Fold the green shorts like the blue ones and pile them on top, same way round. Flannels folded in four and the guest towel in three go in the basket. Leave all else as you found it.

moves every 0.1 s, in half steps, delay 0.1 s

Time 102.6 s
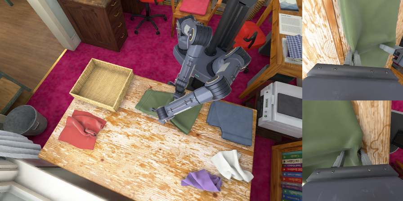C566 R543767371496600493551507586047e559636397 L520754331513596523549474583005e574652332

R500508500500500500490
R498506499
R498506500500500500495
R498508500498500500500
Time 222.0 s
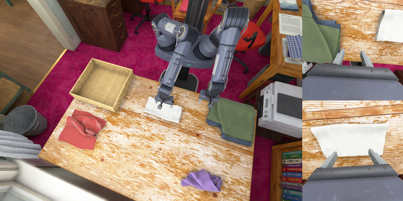C566 R516751352500600501405500532100e545642406 L583733347500600500406500533050e589613394

R493542481
R497540488
R499542496
R498540500
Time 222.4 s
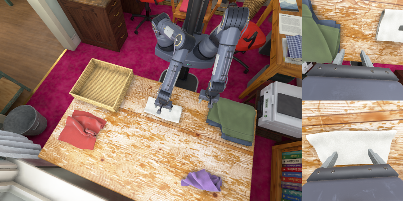C566 R515760347500600500405500532097e542650401 L583733347500600500406500533050e589613394

R498536500
R500524502
hold
R500502502498498500497
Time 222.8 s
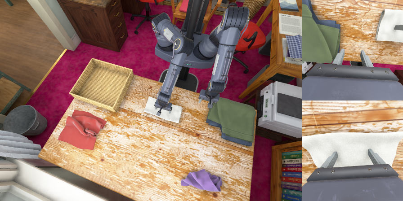C566 R514766347500600500405500532097e541655399 L583733347500600500406500533050e589613394

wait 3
R499502502
hold
hold
R499504502
R499506502
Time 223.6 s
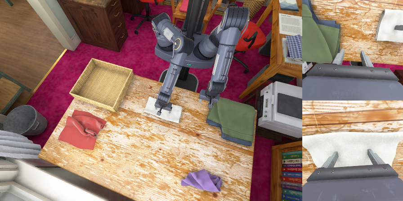C566 R515766347500600500405500532095e541655399 L583733347500600500406500533050e589613394

R499508502
hold
R499508502
hold
R499508502
R499510502
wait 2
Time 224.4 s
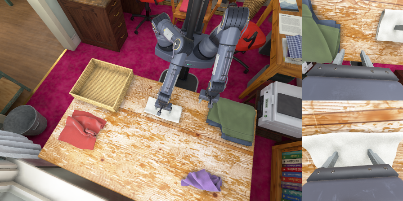C566 R515766347500600500405500532095e540655399 L583733347500600500406500533050e589613394

R499508502500500500495
hold
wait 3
R499510504
R499510504500500500493
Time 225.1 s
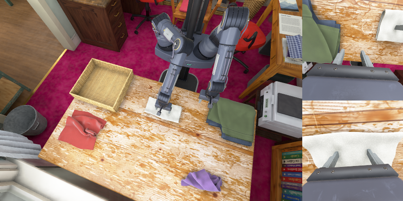C566 R514766347500600499405500532090e540655399 L583733347500600500406500533050e589613394

hold
hold
hold
R500508502502500500495
hold
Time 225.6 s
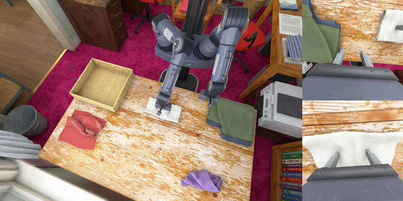C566 R514766347500600499405500532079e540655399 L583733347500600500406500533050e589613394

R499510504
hold
R499510504500500500493
hold
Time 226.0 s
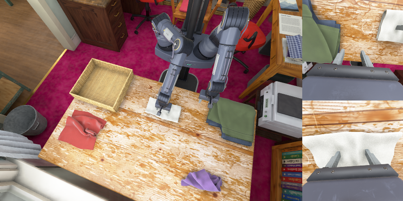C566 R515766347500600500405500532073e540655399 L583733347500600500406500533050e589613394

hold
hold
R499510504500500500495
hold
hold
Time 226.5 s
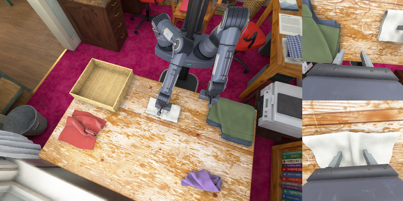C566 R514766347500600500405500531068e540655399 L583733347500600500406500533050e589613394

hold
R499508504500500500493
hold
R499510504
hold
R499510504500502500494
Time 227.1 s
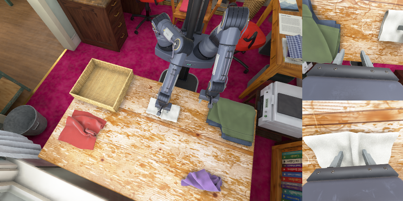C566 R514766347500600500405500531061e540655399 L583733347500600500406500533050e589613394

hold
hold
hold
R501510504500500500494
hold
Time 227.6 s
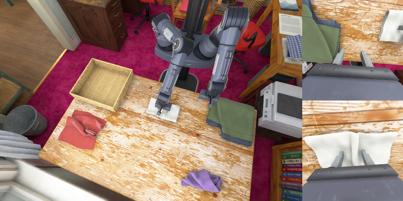C566 R514766347500600499405500532056e540655399 L583733347500600500406500533050e589613394

hold
hold
R499510504502500500494
hold
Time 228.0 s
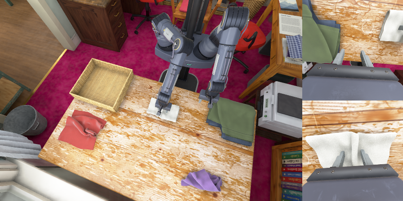C566 R515766347500600499405500532045e540655399 L583733347500600500406500533050e589613394

hold
hold
R499510504500500500494
hold
hold
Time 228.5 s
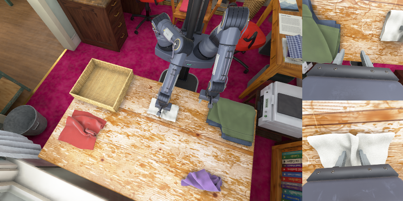C566 R514766347500600500405500532040e540655399 L583733347500600500406500533050e589613394

hold
R499510504500500500493
hold
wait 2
R499510504500500500494
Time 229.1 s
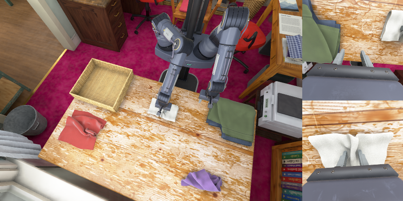C566 R514766347500600499405500532034e540655399 L583733347500600500406500533050e589613394

hold
hold
hold
R501510504502500500493
hold
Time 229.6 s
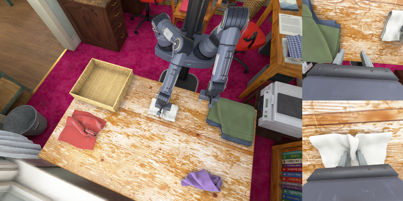C566 R514766347500600499405500532029e540655399 L583733347500600500406500533050e589613394

hold
hold
R499510504500500500493
hold
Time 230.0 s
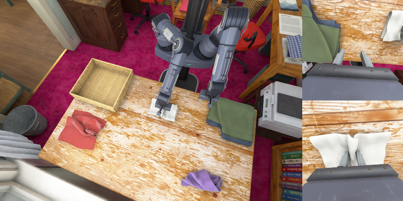C566 R514766347500600500405500532024e540655399 L583733347500600500406500533050e589613394

hold
hold
R501510504500500500492
hold
hold
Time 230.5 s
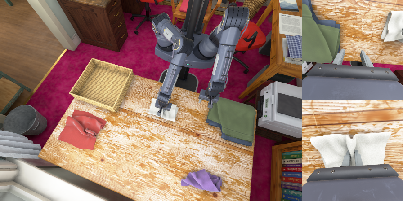C566 R514766347500600500405500532013e540655399 L583733347500600500406500533050e589613394

hold
R501510504500500500494
R501510504500500500494
R501508504500500500495
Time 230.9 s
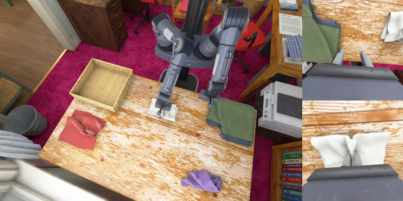C566 R514766347499600499405500532010e540655399 L583733347500600500406500533050e589613394

R501510504501500498495
R501510504501500498495
hold
R501510504500500500500
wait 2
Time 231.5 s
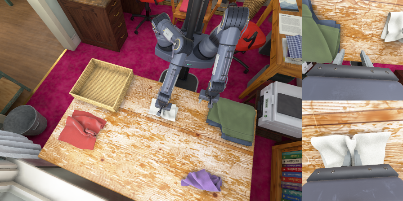C566 R514766347500600500405500532009e540655399 L583733347500600500406500533050e589613394

hold
R500480502
R501460504
R500446502
R499446504
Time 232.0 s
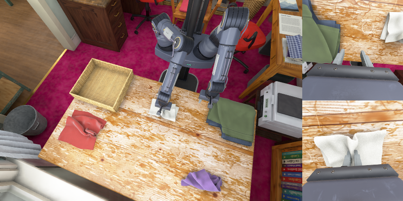C566 R514762347500600500405500532009e540652400 L583733347500600500406500533050e589613394

R499442502
R500442502
R499442502e509468518
R499442502
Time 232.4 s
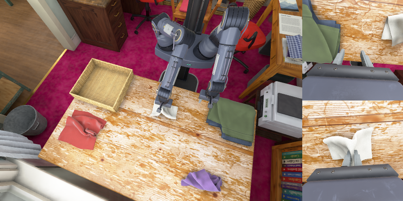C566 R515750347500600500405500532009e541644404 L583733347500600500406500533050e589613394

R500442502
R500442502
R500442502
R499448502
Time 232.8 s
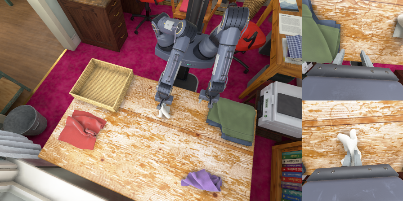C566 R515737347500600500405500532009e542637408 L583733347500600500406500533050e589613394

R499468502
R499490502
hold
hold
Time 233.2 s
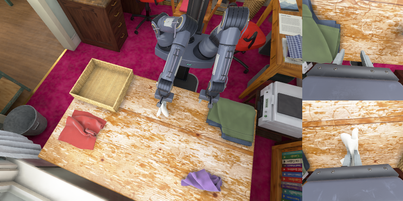C566 R514730348500600500405500532009e541633410 L583733347500600500406500533050e589613394

hold
hold
hold
R500502502
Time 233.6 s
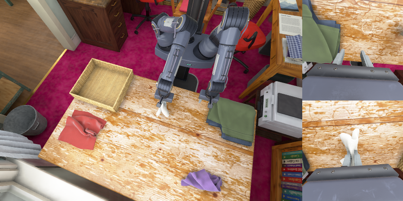C566 R514730348500600500405500532009e541633410 L583733347500600500406500533050e589613394

hold
hold
hold
hold
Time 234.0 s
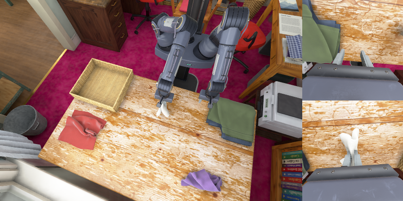C566 R514730347500600500405500532009e542633410 L583733347500600500406500533050e589613394

hold
hold
hold
hold
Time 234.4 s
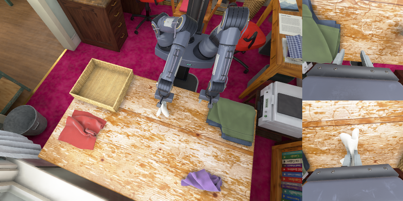C566 R514730347500600500405500532009e542633410 L583733347500600500406500533050e589613394

hold
hold
hold
B496496500
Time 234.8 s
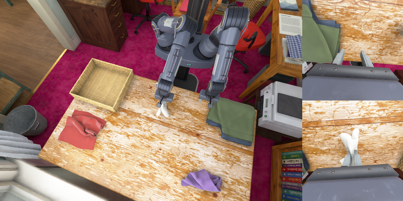C566 R514730347500600500405500532009e542633410 L583733347500600500406500533050e589613394

B486487500
B474477500
B464469500
B460465500
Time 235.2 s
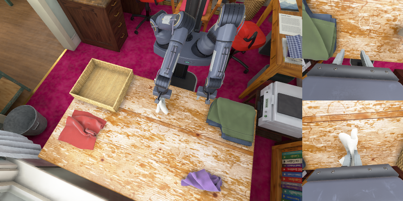C566 R511730357500600500405500532009e539633417 L579733356500600500406500533050e586612401

B462466501
B468471501
B477480500
B489491500
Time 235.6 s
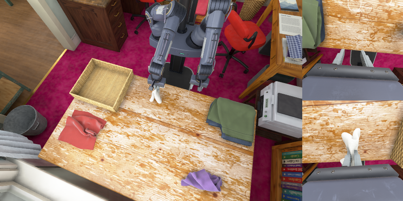C566 R503730376500600500405500532009e531633437 L572733376500600500406500533050e578613421

hold
hold
hold
hold
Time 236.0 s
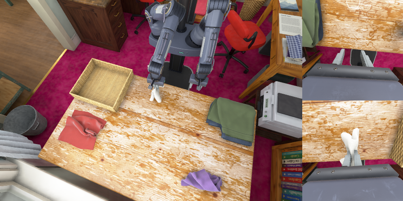C566 R503730377500600500405500532009e529633440 L571733376500600500406500533050e577613424

hold
hold
hold
hold
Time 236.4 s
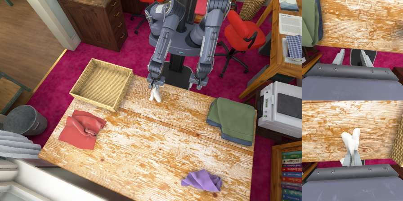C566 R503730377500600500405500532009e530633440 L571733377500600500406500533050e577613424

hold
hold
hold
hold
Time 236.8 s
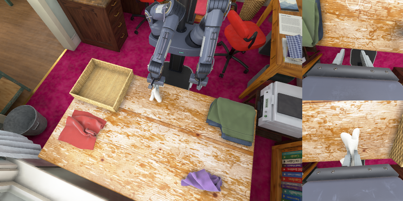C566 R503730377500600500405500532009e530633440 L571733377500600500406500533050e577613424

hold
hold
hold
hold
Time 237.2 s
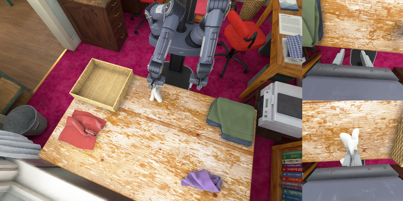C566 R503730377500600500405500532009e530633440 L571733377500600500406500533050e577613424

R499502513500514500500 L497500505499504502500
R500502523500526500500 L493498506499508504500
R501502527500532500500 L492496508499508504500
R500504525500534500500 L492496508499508504500
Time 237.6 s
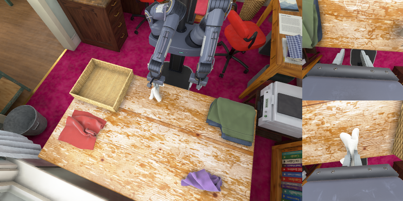C566 R503730380500600500410500543009e531632441 L570733377498600500407498536050e578612424

R500506525500534500500 L491498506500510506500
R501504527500534500500 L493498506500510506500
R501504527500534500500 L491498506497508505500
R499504527500534500500e519500510 L491498506497508505500
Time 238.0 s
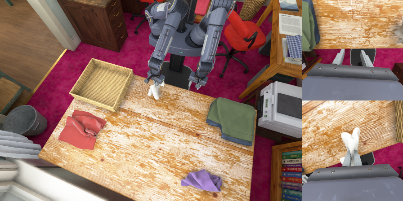C566 R503731385500600500423500564009e533631443 L569732378494600499410495543050e581611424

R500504525500534500500 L491498506500510506500
R500504525500532500500 L492496508500510506500
R500504525500532500500 L492496508499508504500
R499504527500534500500 L492498508499508504500
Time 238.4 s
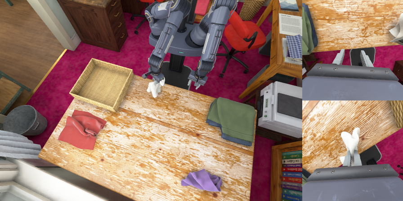C566 R503732390500600500440500580008e537631445 L567731379490599499413492549050e584610425

R499504527500534500500 L491498506498510507500
R500504525500532500500 L491496506498510507500
R500504525500534500500 L491496506499508504500
R499504527500534502500e521504509 L491498506499508504500
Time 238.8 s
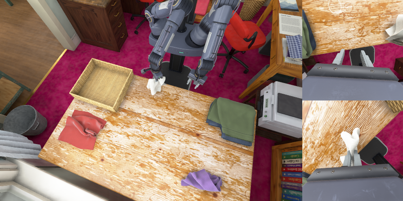C566 R503732395500600500461500592008e540630448 L565730380486599498417489555050e587609425

R501504527500534500500e521504511 L491498506500510506500
R502504526500532500500 L492496508498510507500
R498506525500534500500 L492496508497508505500
R498504525500534500500 L492496508499508504500
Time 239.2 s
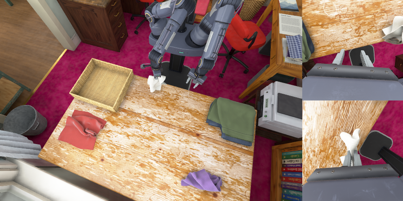C566 R503733400500600500484500599008e544631450 L564729382482598498421486560050e590609425

R498504525500534500500 L491498506500510506500
R501504527500532500500 L491498506500508506500
R500504525500532500500 L491498506499508504500
R498504525500534500500 L491496506497510505500
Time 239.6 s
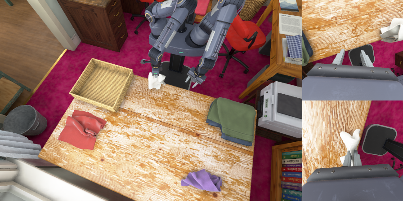C566 R503734405500600500508500600008e546630452 L562729383478598499426484565050e593609425

R499506527500534500500e517506510 L492496508498510507500
R500504525500530500500 L492498508499508504500
R500504516500520500500
R500502506 L497500503500502502500
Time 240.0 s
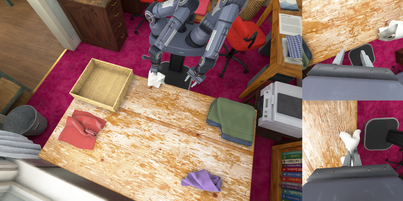C566 R503734410500600500530500595008e549631454 L561728384475597500431482570050e595609426

hold
hold
hold
hold
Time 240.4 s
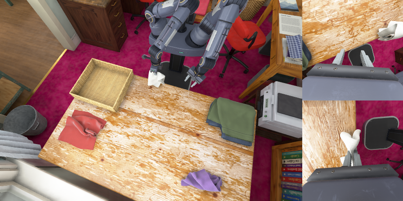C566 R503734410500600500532500595008e549631454 L560728384474597500431481570050e596609425

hold
hold
hold
hold
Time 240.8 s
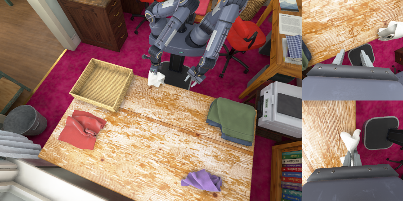C566 R503734410500600500532500595008e549631454 L560728384474597500431481570050e596609425

hold
hold
hold
hold
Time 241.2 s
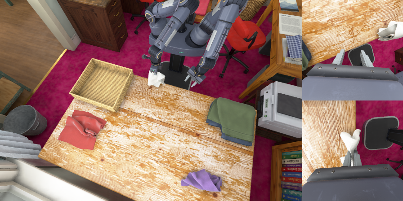C566 R503734410500600500532500595008e549631454 L560728384474597500431481570050e596609425

hold
hold
hold
hold
hold
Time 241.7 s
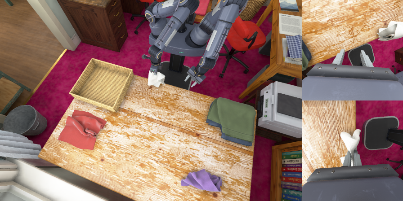C566 R503734410500600500532500595008e549631454 L560728384474597500431481570050e596609425

R499502502
R500510506
R501520510
R502524510
R502522510
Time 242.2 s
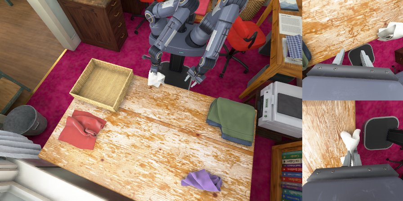C566 R503736411500600500531500595008e549632454 L560728384474597500431481570050e596609425

R501522512
R501520514
R504520516
R504518517
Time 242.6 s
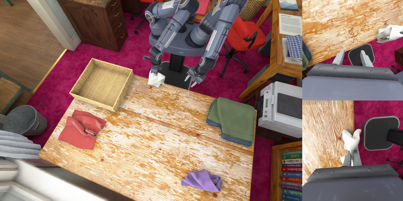C566 R504741413500600500532500595008e549633452 L560728384474597500431481570050e596609425

R505518519
R505516521e510502506
R506516523
R505516521
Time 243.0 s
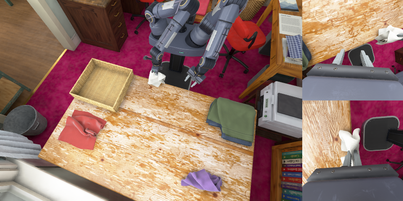C566 R505744416500600500532500595008e550634453 L560728384474597500431481570050e596609425

R504516517
R503518512
R500520508
R499520502
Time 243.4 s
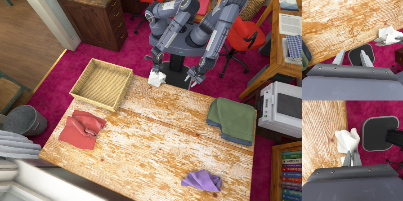C566 R506747420500600500532500595008e551635453 L560728384474597500431481570050e596609425

R498520499
R497520495
R496522493
R496522491
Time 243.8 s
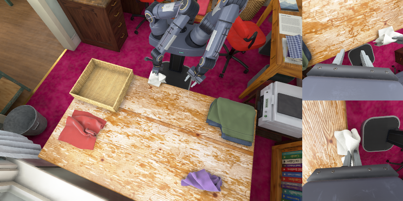C566 R505752419500600500532500595008e549638449 L560728384474597500431481570050e596609425

R495524487
R494522485
R496514491
R498506499e504506499
